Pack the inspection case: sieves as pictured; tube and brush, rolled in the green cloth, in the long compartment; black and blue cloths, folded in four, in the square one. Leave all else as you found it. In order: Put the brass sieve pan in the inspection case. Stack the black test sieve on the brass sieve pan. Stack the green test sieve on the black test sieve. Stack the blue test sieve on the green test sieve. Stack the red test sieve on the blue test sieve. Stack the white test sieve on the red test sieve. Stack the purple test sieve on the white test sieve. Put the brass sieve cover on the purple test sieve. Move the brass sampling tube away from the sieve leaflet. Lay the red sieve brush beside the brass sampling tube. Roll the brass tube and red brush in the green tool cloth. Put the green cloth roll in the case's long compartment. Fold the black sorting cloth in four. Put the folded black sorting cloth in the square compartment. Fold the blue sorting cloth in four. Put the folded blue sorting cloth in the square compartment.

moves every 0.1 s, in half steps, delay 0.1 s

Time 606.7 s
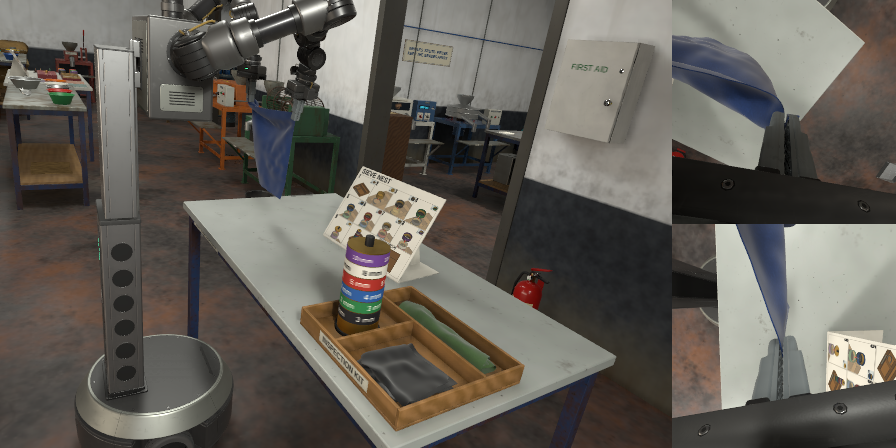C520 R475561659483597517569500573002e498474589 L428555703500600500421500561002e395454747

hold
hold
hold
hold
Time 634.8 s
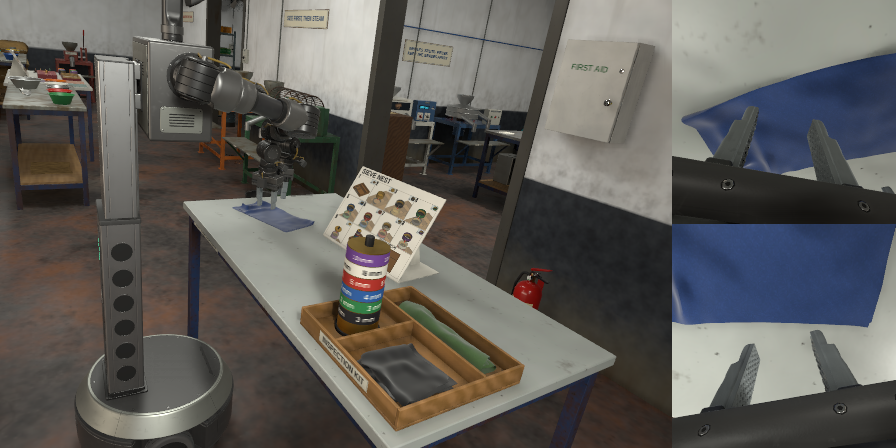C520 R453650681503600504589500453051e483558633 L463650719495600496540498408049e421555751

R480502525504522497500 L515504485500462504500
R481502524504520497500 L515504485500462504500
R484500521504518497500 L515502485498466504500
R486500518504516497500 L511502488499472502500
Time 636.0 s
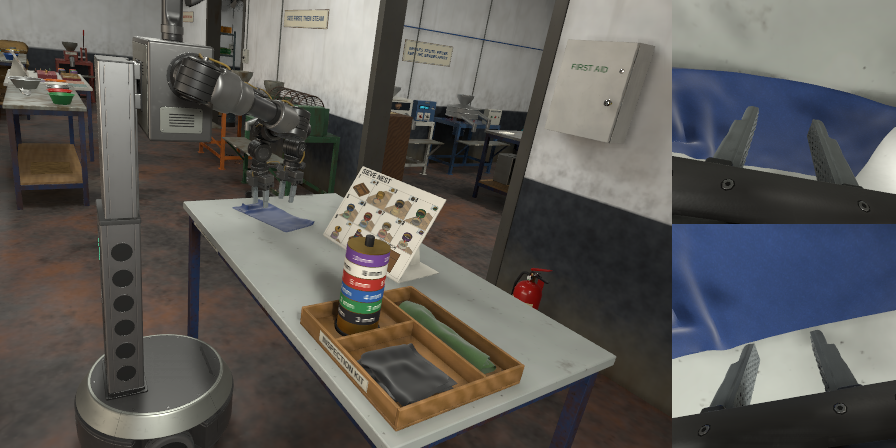C520 R446654690507600507575500434042e474563639 L469654715493599492575500433038e424560744

R500552509500500500460 L505550516500500500461
R501546507 L503546511
R498538504e485534494 L502540505
R499528502 L501530503e505512487
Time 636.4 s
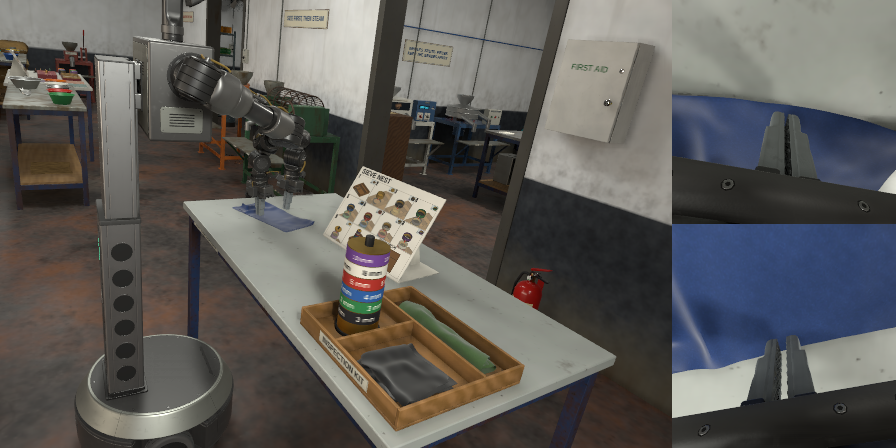C520 R446663691507600507575500434000e471568639 L469663718493599492575500433000e424564742

R498522499502500501540 L500520500500500500540
R500512500503500499540 L500510500500500500540
R501506498500500500540 L501506498500500500540
R501504498500500500540 L500502500500500500540
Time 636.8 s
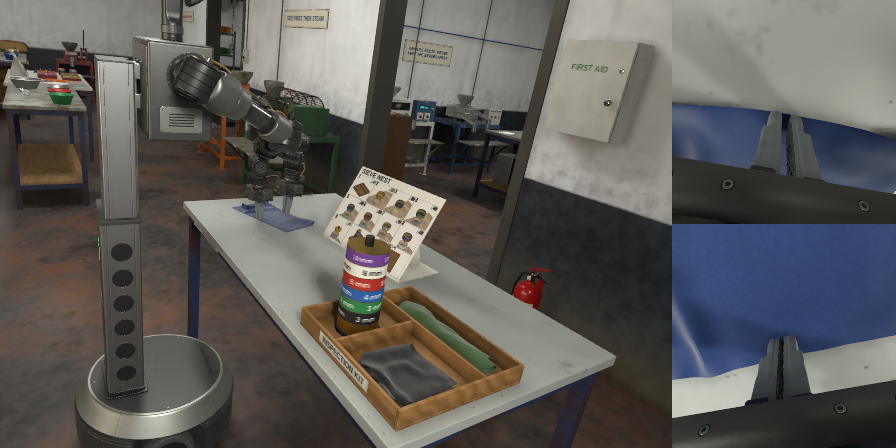C520 R446666691507599508575500434017e470572638 L469666718493599492575500433021e425566740

R502504501500500500531 L500502500500500500527
hold
hold
hold
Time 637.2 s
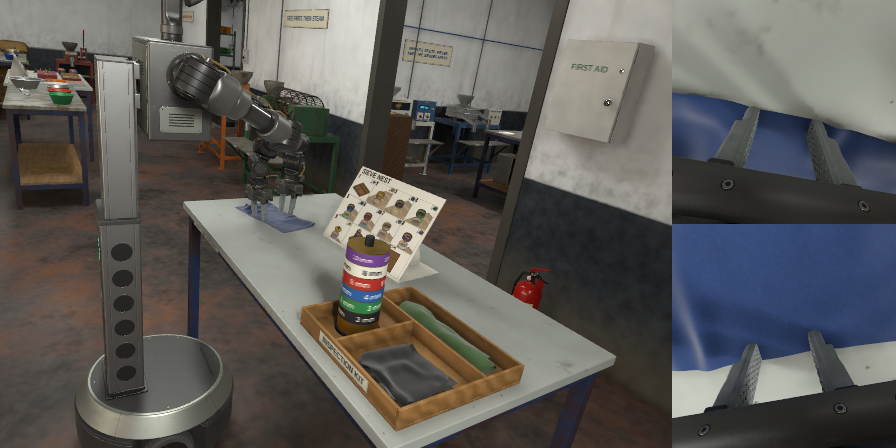C520 R446666692507599508575500434047e469572638 L469666718493599492575500433048e425566740

R503504499500500500497 L500502500500500500497
hold
hold
hold
R501504498500500500497 L500502500500500500497
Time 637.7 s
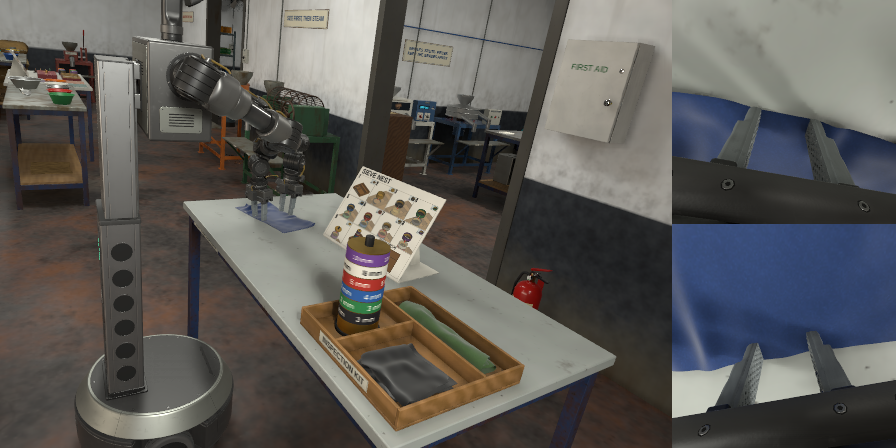C520 R446666692507599508575500434044e470572638 L469666718493599492575500433045e425566740

hold
R501504498500500500497 L500502500500500500497
hold
R501504498500500500497 L500502500500500500497
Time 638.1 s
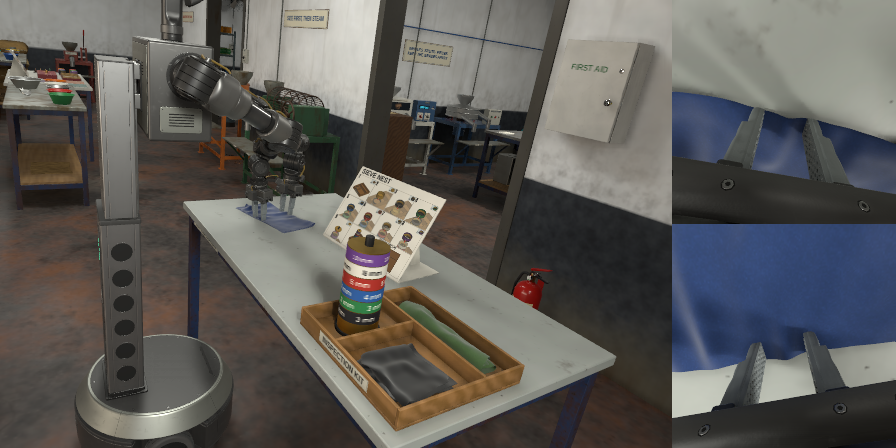C520 R446666691507599508575500434039e470572638 L469666718493599492575500433039e425566740

hold
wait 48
R500504500500500500497 L500502500499500502497
hold
hold
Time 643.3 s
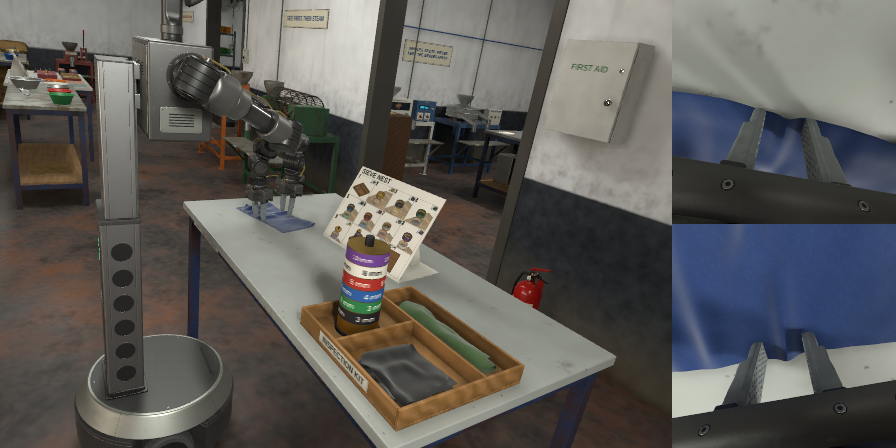C520 R446666691507599508575500434036e470572638 L469666718493599492575500433035e425566740

hold
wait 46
R503504499500502500497 L500502500500500500497
hold
hold
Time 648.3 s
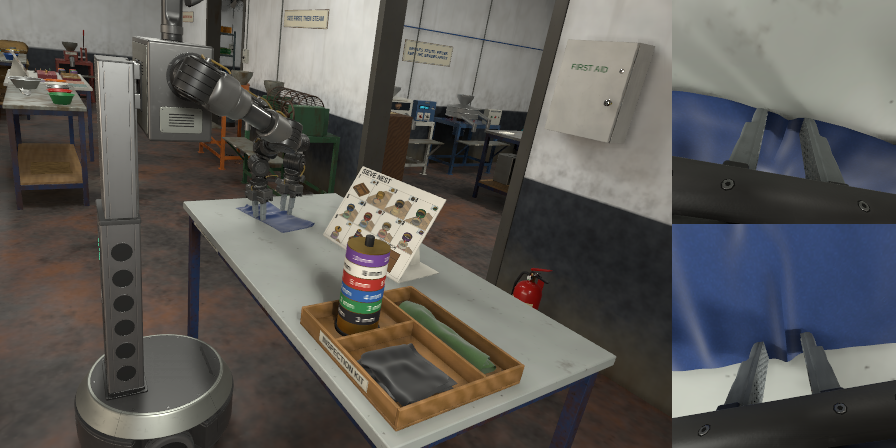C520 R446666691507599508575500434033e470572638 L469666718493599492575500433033e425566740

R500504500500500500497
hold
hold
hold
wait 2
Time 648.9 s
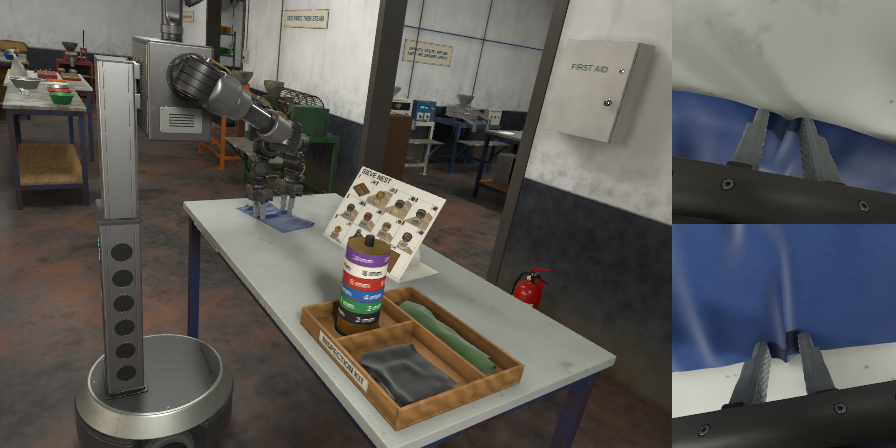C520 R446666691507599508575500434028e470572638 L469666718493599492575500433030e425566740

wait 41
R500504500500500500497 L500502500500500500497
R500504500500500500509
hold
L500502500500500500497
hold
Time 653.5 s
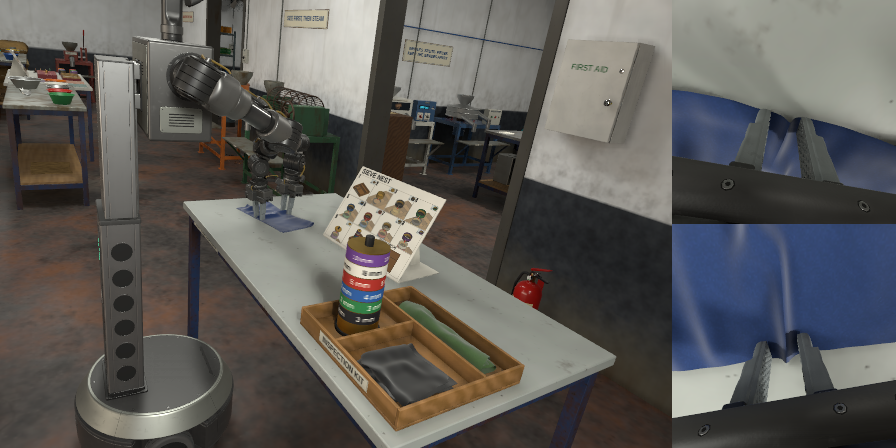C520 R446666691507599508575500434027e469572638 L469666718493599492575500433024e425566740

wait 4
L502502501500500500503
hold
hold
L500502500
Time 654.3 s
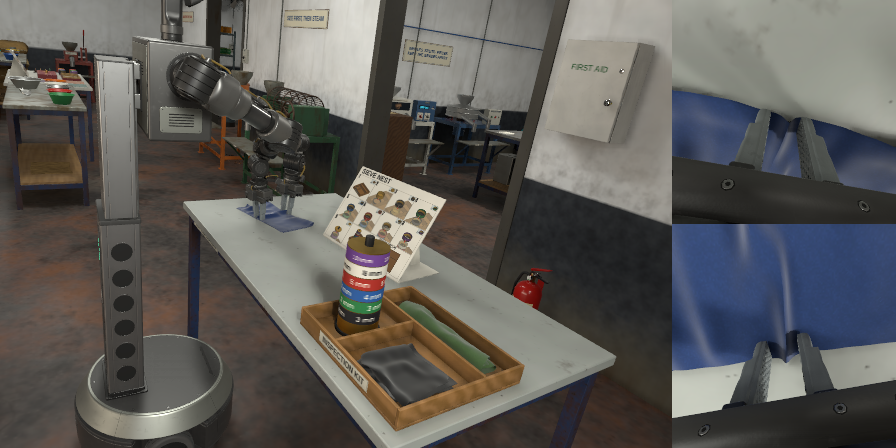C520 R446666691507599508575500434027e469572638 L469666718493599492575500433027e425566740

L500502500500500500497
hold
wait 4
L500502500500500500503
hold
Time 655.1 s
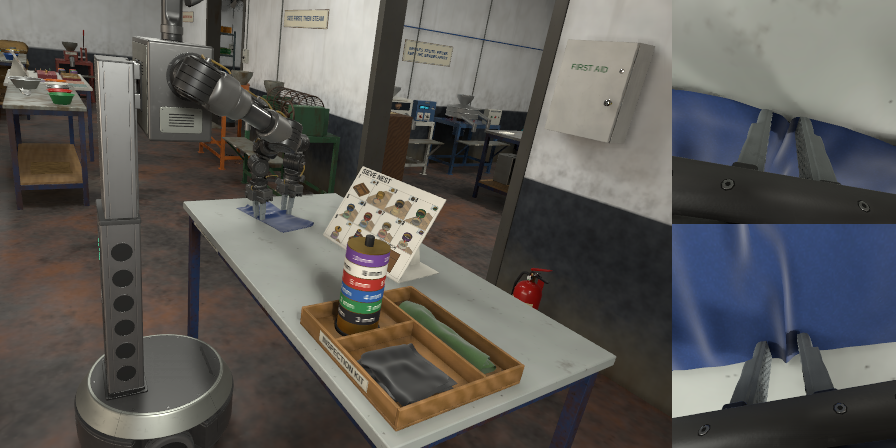C520 R446666691507599508575500434027e469572638 L469666718493599492575500433024e425566740

hold
L500502500500500500497
hold
hold
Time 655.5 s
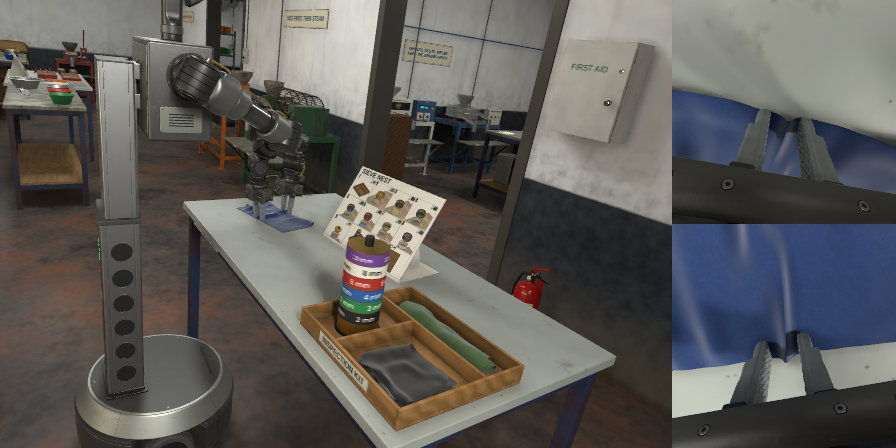C520 R446666691507599508575500434027e469572638 L469666718493599492575500433024e425566740

hold
hold
hold
L500502500499500502503
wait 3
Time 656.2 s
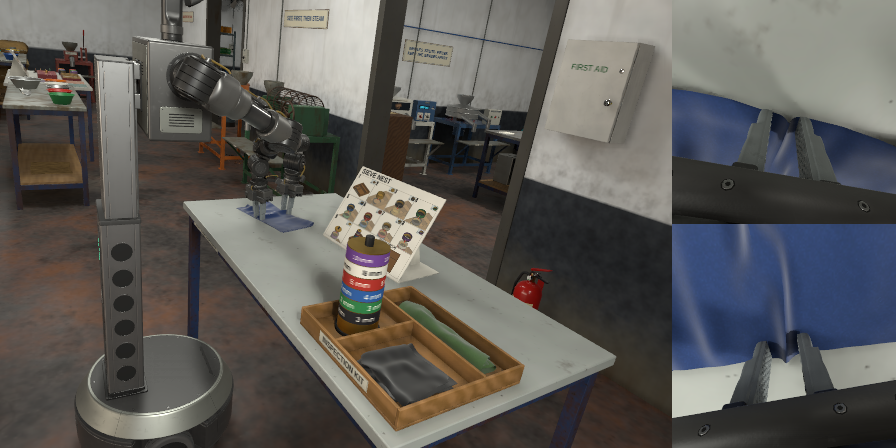C520 R446666691507599508575500434027e469572638 L469666718493599492575500433024e425566740

hold
hold
L500502500500500500497
hold
hold
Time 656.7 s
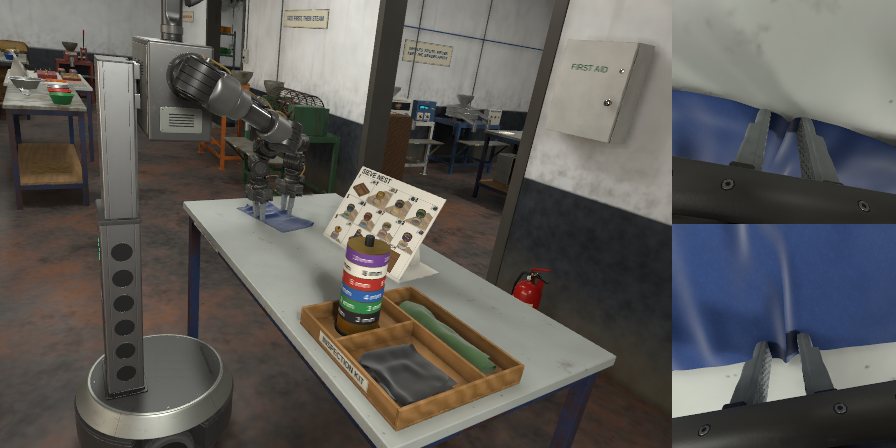C520 R446666691507599508575500434027e469572638 L469666718493599492575500433027e425566740

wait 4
L499502502500500500503
hold
hold
hold
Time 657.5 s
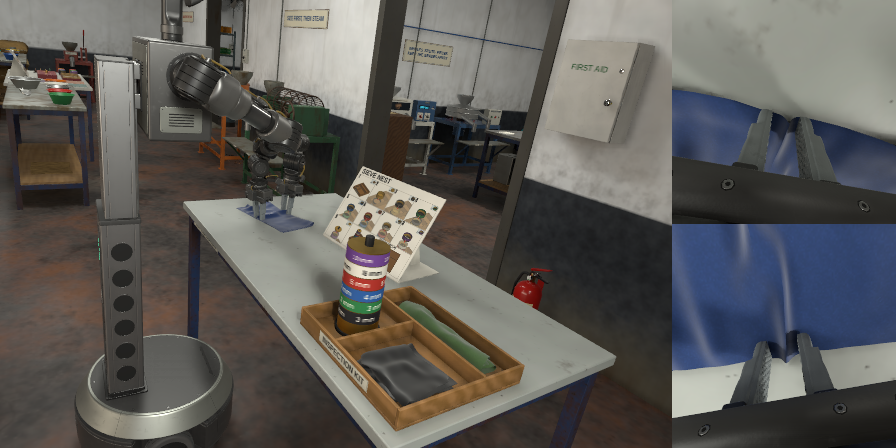C520 R446666691507599508575500434027e469572638 L469666718493599492575500433027e425566740

L502502501500500500497
hold
hold
L500502500
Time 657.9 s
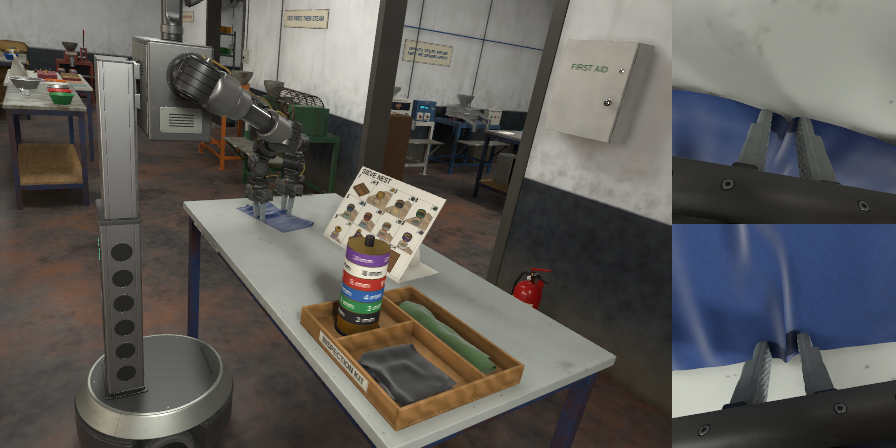C520 R446666691507599508575500434027e469572638 L469666718493599492575500433024e425566740

hold
R503504499500500500497 L500502500500500500497
L500502500500500500509
hold
hold
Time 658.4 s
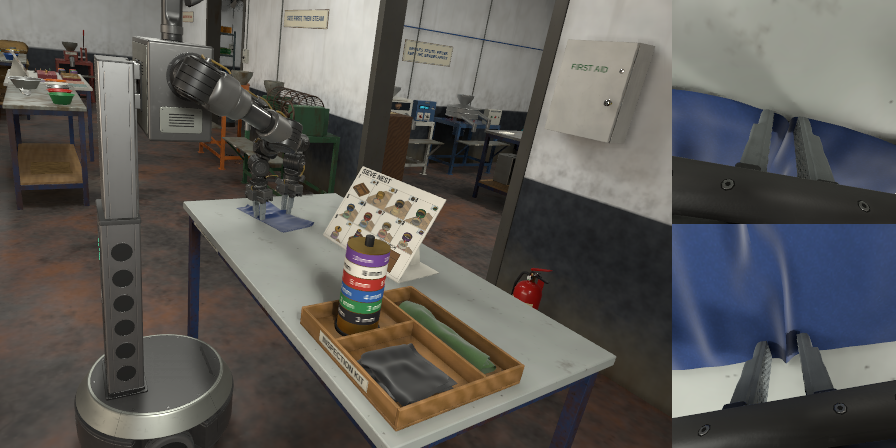C520 R446666691507599508575500434025e470572638 L469666718493599492575500433023e425566740

hold
hold
R500504500500500500497 L500502500500500500497
R500504500500500500497
R500504500500500500497
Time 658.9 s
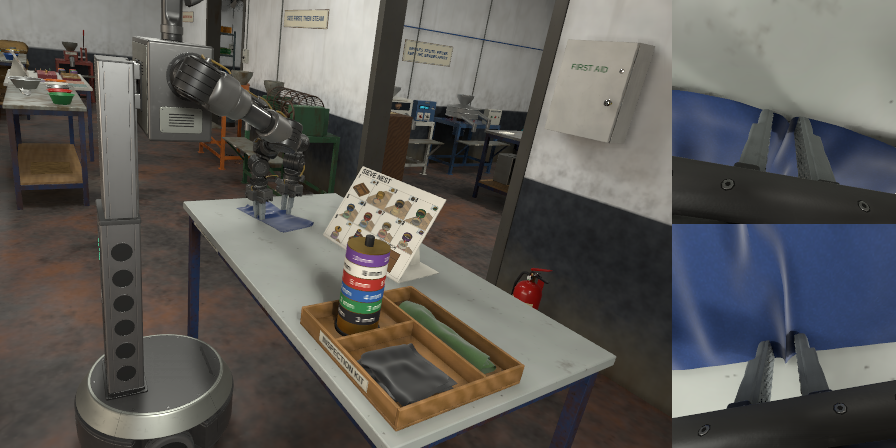C520 R446666691507599508575500434022e470572638 L469666718493599492575500433020e425566740

hold
R502502501500500500497 L500502500499500502497
hold
hold
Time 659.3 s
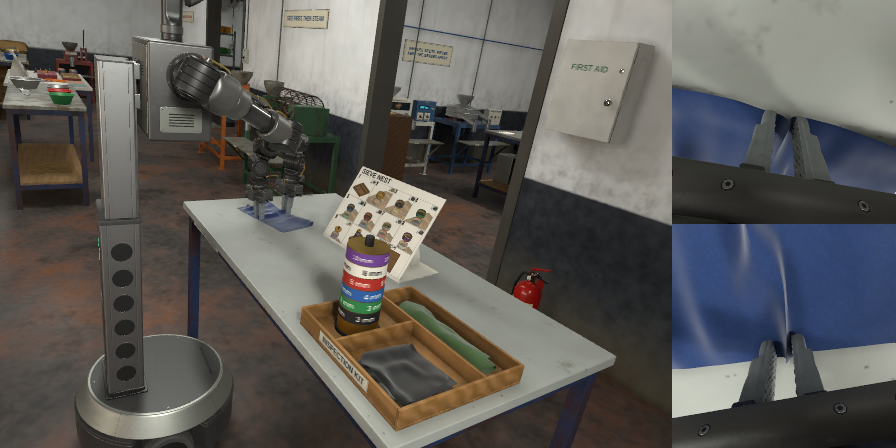C520 R446666691507599508575500434017e470572638 L469666718493599492575500433018e425566740

R501504498
R501504498500500500497 L500502500500500500497
R501502498500500500508
hold
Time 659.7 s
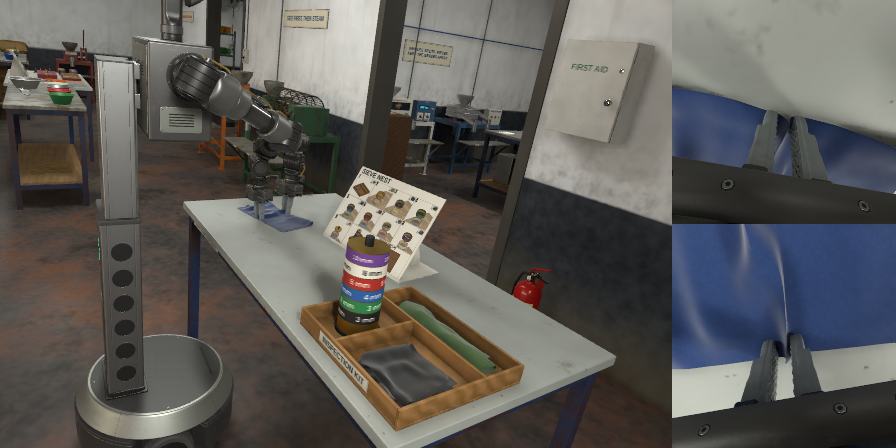C520 R446666691507599508575500434015e470572638 L469666718493599492575500433015e425566740

hold
R500504500500500500497 L500502500500500500497
hold
hold
hold
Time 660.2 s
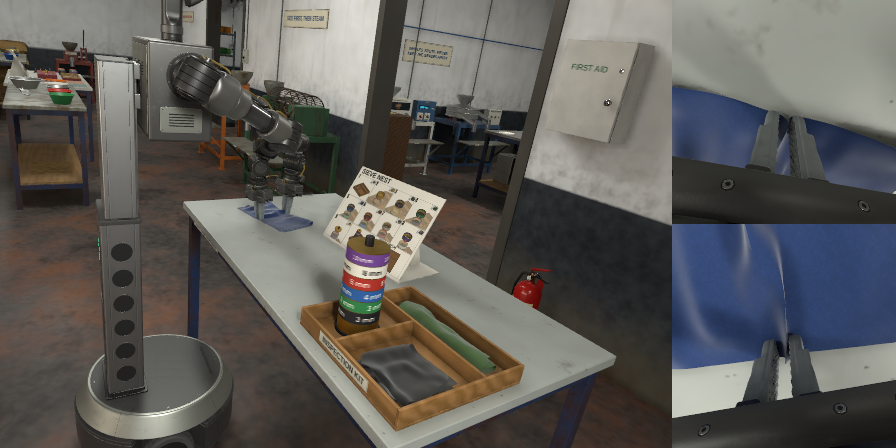C520 R446666691507599508575500434012e470572638 L469666718493599492575500433012e425566740

R500502500500500500497 L502502501500500500497
hold
R502504501500502500497 L500502500500500500497
hold
